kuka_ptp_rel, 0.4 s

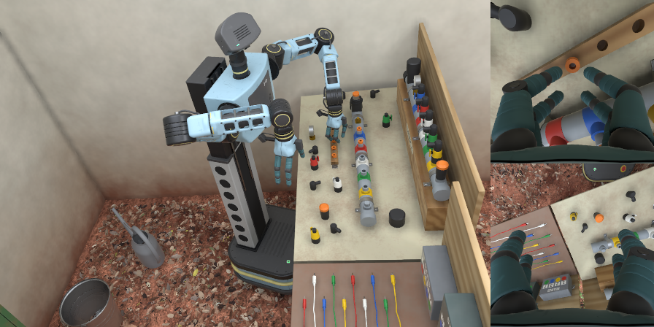R joints 8 128 10 120 -48 86 119, 351 -319 389, 0 0 -100, 0 100 0, 112, tips 19 -66 131, 19 66 131, -19 66 131, -19 -66 131. L joints 73 64 -104 128 -115 72 147, 334 212 63, -1 0 -100, 21 98 0, 25, tips 19 22 130, 19 -20 130, -19 -20 130, -19 20 130. Torso joints 731. Base. Camera 828 -1234 1380, -43 61 -67, 89 41 -20

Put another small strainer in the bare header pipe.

R: PTP_REL {A1 0.06, A2 -0.02, A3 -0.03, A4 0.04, A5 -0.01, A6 0.01, A7 0.01}
L: PTP_REL {A1 -1.80, A2 -0.94, A3 -0.59, A4 -1.71, A5 -1.78, A6 -1.56, A7 0.14}
L: GRIP(28.0)
L: SET_thumb({thumb_x 0.0, thumb_y 1.4, thumb_z 1.1})
L: SET_index({index_x 0.0, index_y -3.1, index_z 1.3})
L: SET_middle({middle_x 0.0, middle_y -3.1, middle_z 1.3})
L: SET_ring({ring_x 0.0, ring_y 3.1, ring_z 1.3})
